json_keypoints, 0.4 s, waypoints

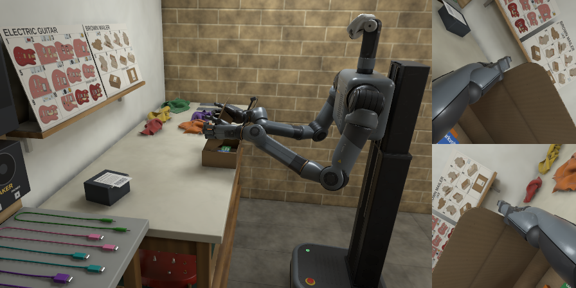R 665 -21 1031, 56 83 7, 82 -54 -16, 0, tips 67 95 79, 27 81 105, 6 85 111, -16 79 105. L 660 84 1031, 64 -77 6, -77 -62 16, 0, tips 68 -94 80, 27 -81 105, 6 -85 111, -16 -79 105. Base. Camera 364 1425 1465, 19 -91 -37, -98 -21 2
{"right": {"points": [597.5, -119.8, 1023.3, 656.3, -15.2, 1033.0, 672.8, -26.0, 1029.8], "thumb": [67.4, 94.6, 79.1], "index": [27.2, 81.1, 105.0], "middle": [5.6, 85.1, 111.0], "ring": [-15.8, 79.3, 105.4]}, "left": {"points": [584.0, 176.4, 1023.8, 652.7, 77.9, 1032.7, 668.0, 90.4, 1029.6], "thumb": [68.4, -94.0, 79.8], "index": [27.3, -81.2, 104.8], "middle": [5.6, -84.5, 110.8], "ring": [-15.8, -79.3, 105.2]}, "base": [0.0, 0.0, 0.000]}

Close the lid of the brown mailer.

{"right": {"points": [577.3, -113.4, 994.1, 635.3, -9.5, 1012.7, 651.9, -20.4, 1010.9], "thumb": [63.0, 96.9, 79.7], "index": [27.3, 81.0, 105.0], "middle": [5.6, 85.2, 111.5], "ring": [-15.8, 77.5, 105.5]}, "left": {"points": [564.9, 168.7, 993.6, 632.9, 70.7, 1010.4, 648.4, 83.3, 1008.8], "thumb": [63.8, -96.3, 80.2], "index": [27.5, -80.6, 105.2], "middle": [5.6, -84.4, 110.8], "ring": [-15.7, -78.7, 105.2]}, "base": [0.0, 0.0, -0.001]}
